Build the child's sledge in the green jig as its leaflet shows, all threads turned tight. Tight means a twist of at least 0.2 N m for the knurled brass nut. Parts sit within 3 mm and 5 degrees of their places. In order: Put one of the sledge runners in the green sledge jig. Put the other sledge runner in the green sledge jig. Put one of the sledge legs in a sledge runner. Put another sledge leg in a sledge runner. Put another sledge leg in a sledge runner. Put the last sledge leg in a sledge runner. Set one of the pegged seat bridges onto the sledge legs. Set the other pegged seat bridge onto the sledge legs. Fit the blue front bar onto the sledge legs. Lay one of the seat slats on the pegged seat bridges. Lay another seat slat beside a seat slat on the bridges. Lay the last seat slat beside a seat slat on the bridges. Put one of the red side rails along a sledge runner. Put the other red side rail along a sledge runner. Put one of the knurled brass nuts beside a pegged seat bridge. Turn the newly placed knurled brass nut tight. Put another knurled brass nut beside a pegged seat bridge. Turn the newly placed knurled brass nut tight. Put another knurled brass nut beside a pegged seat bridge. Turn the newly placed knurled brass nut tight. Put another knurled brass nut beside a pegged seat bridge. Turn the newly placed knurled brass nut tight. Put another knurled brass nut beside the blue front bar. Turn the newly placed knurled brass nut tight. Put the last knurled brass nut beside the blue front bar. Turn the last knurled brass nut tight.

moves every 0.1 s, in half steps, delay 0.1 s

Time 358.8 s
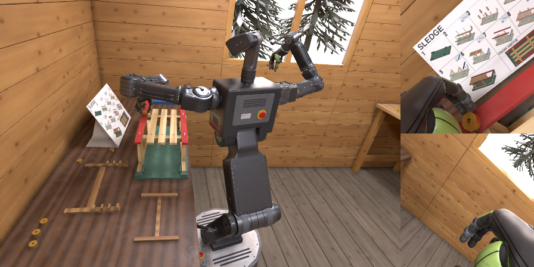C529 R624588640500600500480500598034t515522625i524571626m506572626r490540566l478539560e674598596 L428654586500600501599500511030t515476624i524431625m507430626r490460566l478461560e429592514

L500498496496388497500t500495500e519488585
L501498497497420499500t500495500i500505500m500506500
L503498496499464498500t500496500i500505500m500501499
Lt500497499i500501500m499504498
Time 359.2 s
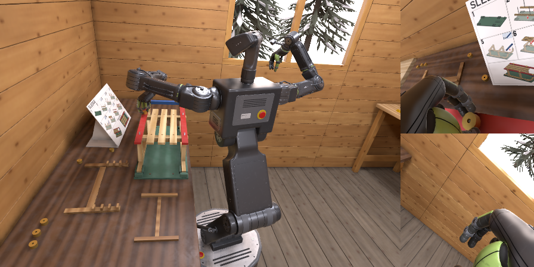C529 R624588640500600500480500598034t515522625i524571626m506572626r490540566l478539560e674598596 L428654586499600500572500570021t515471625i524436625m507434627r490460566l478461560e432589531

Lt501493498i499502499m499506497r500500497l501499498
Lt501492497m499507498
L502498499500532500500t501491497i499503499r500500497l501499497
L502498499501578502500m500506498r500500497e490492457
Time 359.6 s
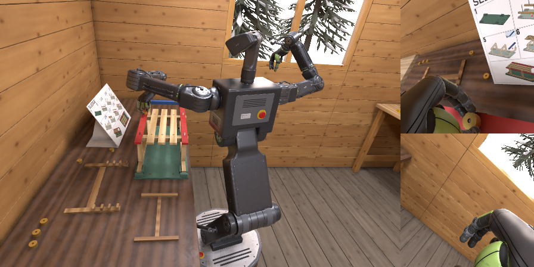C529 R624588640500600500480500598034t515522625i524571626m506572626r490540566l478539560e674597596 L428654586500600500572500569019t516470624i524437625m506435626r490460564l479460558e433590531

L503498496501604502500t499493498m500505498r500500497l500500498
L503496496501610502500m500506498r500500497l500500498
L501498497500612500500t498491498i499504499r500500497l500500498
L501498497499612503500t498490497i499505498m500507497l500499498
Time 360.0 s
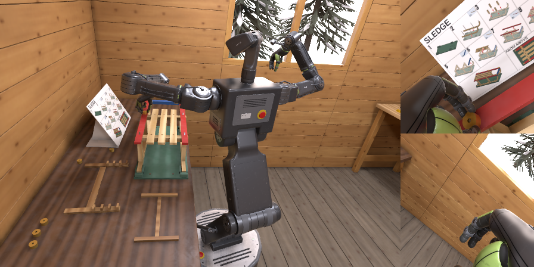C529 R624588640500600500480500598034t515522625i524571626m506572626r490540566l478539560e674597596 L429654586500600500600500501018t517469624i524437625m506435626r490460561l479460555e430590517

L503498496501610502500r500499497l500499498
L502498495500608500500t497490497l500499498
L500496496500602500500i500504499m500506498r500499498l500499498
L500498496503590501500r500499498l500499498
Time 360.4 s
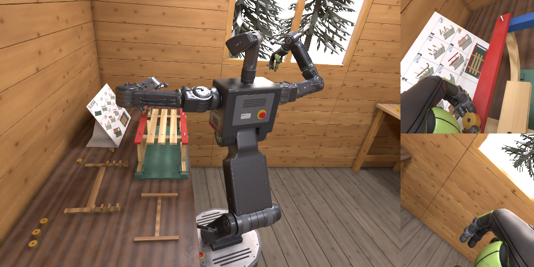C529 R624588640500600500480500598034t515522625i524571626m506572626r490540566l478539560e674597596 L429654586500600499570499428018t516469624i523437625m506435625r490459558l478459552e430596495

L500498496502584499500
L500498496500580500500
L498498496500578500500m500508497r499498499
L497498495499578498500
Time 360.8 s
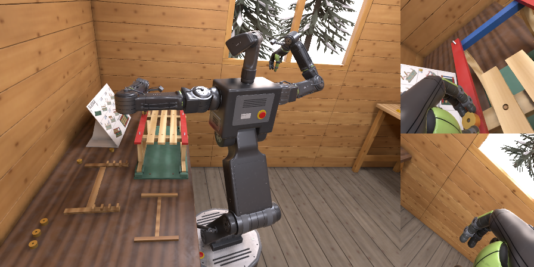C529 R624588640500600500480500598034t515522625i524571626m506572626r490540566l478539560e674597596 L429654585499600499515499401018t515469624i524437625m506435626r490458556l478458551e432600486

L498498496499578498500
L498498496500578500500
L498498496502582499500
L498498496499592498500e488480570
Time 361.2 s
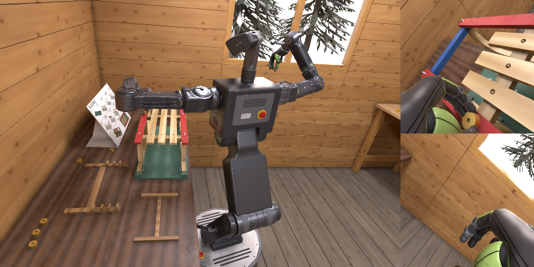C529 R624588640500600500480500598034t515522625i524571626m506572626r490540566l478539560e674597596 L429654585499600500458499409018t515469624i524437625m506435625r490457555l478458551e431598490

L499498498499602498500
L497498499499610498500
L500498500500612500500e501486614
L500498500498612501500
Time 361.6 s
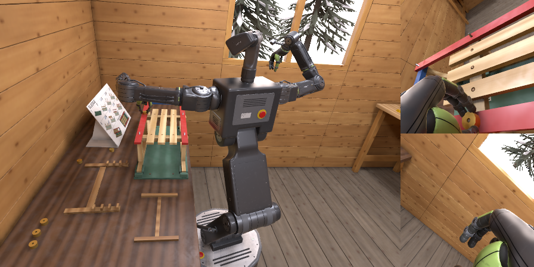C529 R624588640500600500480500598034t515522625i524571626m506572626r490540566l478539560e675597596 L428654585500600501407500463018t515469624i524437625m506435625r490457555l478458551e429595507

L500496500498612501500
L501498502498614501500e523486606
L501498502498614501500t498493498i499503499m500505498
L503496501499612503500t499498500i500501500m500501500
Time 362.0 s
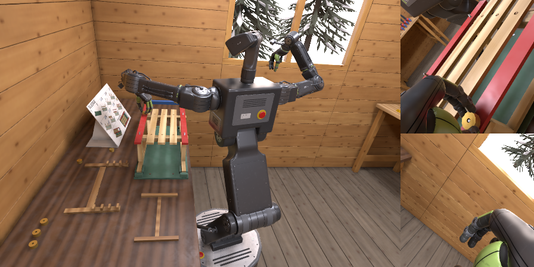C529 R623588640500600500480500598034t515522625i524571626m506572626r490540566l478539560e674597596 L428654585500600501410500543018t515469624i524437625m506435625r490457555l478458551e432593529

L503496501498602501500t500501500i500499500m500499500e520488549
L503496501498562501500t500503500i500496500m500496500
L503498501498522501500t499504500i500495500m500495500
Li500497500
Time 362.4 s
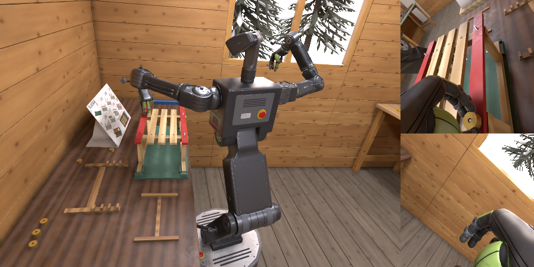C529 R624588640500600500480500598034t515522625i524571626m506572626r490540566l478539560e674597596 L428654586501600500448500585023t516472624i524435625m506433625r490457555l478458551e435590539

hold
Lt500501500i500499500r500502504l500502504
Lt500501500i500498500l500501503
L500498496501472502500r500502507l501502506
L500498496500428500500t500501500r500500504l501500503
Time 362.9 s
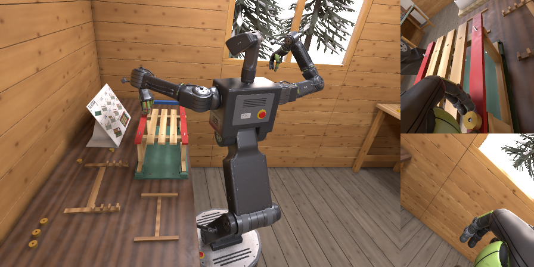C529 R624588640500600500480500598034t515522625i524571626m506572626r490540566l478539560e674597596 L428654586500600500448500586029t515475624i524432625m506430626r490459558l478459553e435591540

L499500494500398500500t500501500r500500502l500500503e483510457
L499500494502388499500r500500502l500500502
L500496496502386499500
L502496495502388499500r500500502e480502406
